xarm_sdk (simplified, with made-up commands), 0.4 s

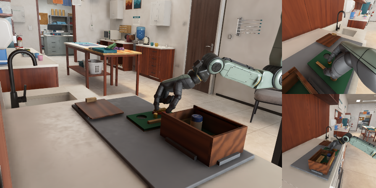R 656 67 73, 41 40 -82, 69 -73 -1, 16, tips 19 31 149, 20 81 150, 8 52 90, -13 48 80. Base. Camera 886 868 371, -16 -95 -28, -99 16 4
arm.set_servo_cartesian([655.7, 67.2, 73.2, -179.0, -34.8, 42.8])
arm.set_gripper_position(121)
arm.move_thumb(19.1, 31.3, 148.5)
arm.move_index(20.3, 81.3, 150.4)
arm.move_middle(7.6, 52.3, 89.5)
arm.move_ring(-13.4, 48.2, 79.6)
base.move(0.0, 0.0, 0.0)

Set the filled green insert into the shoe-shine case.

arm.set_servo_cartesian([662.0, 62.2, 75.7, -179.3, -31.3, 59.3])
arm.set_gripper_position(122)
arm.move_thumb(19.3, 31.8, 149.3)
arm.move_index(20.1, 81.5, 150.4)
arm.move_middle(7.9, 52.4, 88.9)
arm.move_ring(-13.4, 48.3, 79.2)
base.move(-0.1, 0.0, 0.0)
